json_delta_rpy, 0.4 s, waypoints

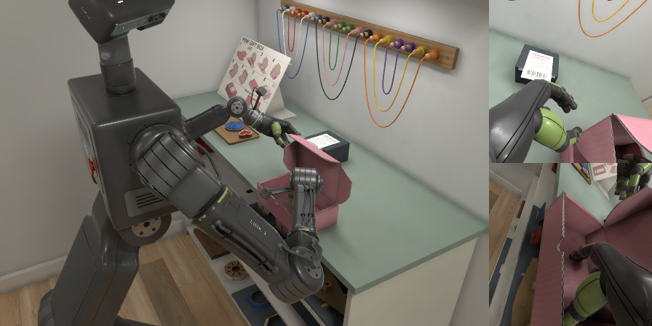R 457 -38 835, 17 -3 -99, 39 92 4, 96, tips 15 -15 121, 23 101 125, 6 106 125, -10 40 66, -21 39 59. L 547 131 954, 10 -84 -54, -95 -23 19, 31, tips 14 -25 123, 24 -69 125, 7 -72 125, -10 -40 60, -21 -39 54. Base. Camera -152 -862 1614, 40 76 -51, 88 -48 -2

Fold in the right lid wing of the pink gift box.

{"right": {"position": {"x": -3.3, "y": -1.9, "z": -15.9}, "rotation": {"roll": -0.3, "pitch": 0.6, "yaw": 0.1}, "grip": 0.92, "thumb": {"thumb_x": 3.7, "thumb_y": 6.3, "thumb_z": 1.4}, "index": {"index_x": 1.6, "index_y": -10.0, "index_z": 2.0}, "middle": {"middle_x": -0.3, "middle_y": 0.2, "middle_z": 0.3}, "ring": {"ring_x": -0.1, "ring_y": 0.7, "ring_z": -0.4}, "little": {"little_x": 0.4, "little_y": 0.0, "little_z": -0.1}}, "left": {"position": {"x": -5.4, "y": 34.1, "z": 10.6}, "rotation": {"roll": 0.1, "pitch": -1.1, "yaw": -0.5}, "grip": 0.37, "thumb": {"thumb_x": 0.2, "thumb_y": 2.5, "thumb_z": 0.5}, "index": {"index_x": 0.0, "index_y": -3.0, "index_z": 0.0}, "middle": {"middle_x": -0.3, "middle_y": -0.1, "middle_z": 0.0}, "ring": {"ring_x": 0.0, "ring_y": -0.1, "ring_z": 3.4}, "little": {"little_x": -0.1, "little_y": 0.0, "little_z": 3.3}}, "base": {"forward": 0.0, "left": -0.1, "turn_left": 0.0}}
